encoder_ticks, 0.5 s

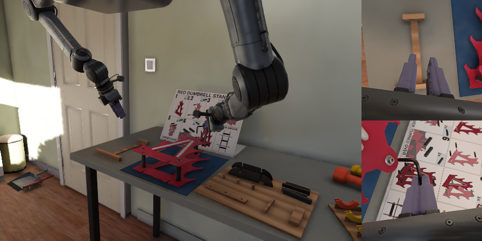R joints 3 21 -33 84 -21 -10 103, 487 -40 139, 58 64 -50, 33 38 87, 4. L joints 52 75 -122 127 11 -43 -103, 285 287 175, 46 -12 -88, -26 -97 0, 20. Torso joints 652. Base. Camera -415 -477 400, 82 52 -24, 54 -84 4
2079,2283,1674,3003,1805,1936,3225,4,2638,2898,656,3488,2172,1558,871,20,652,0,0,2048

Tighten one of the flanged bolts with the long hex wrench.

2145,2291,1652,2923,1716,2002,3211,0,2638,2898,656,3488,2172,1558,871,20,652,0,0,2048
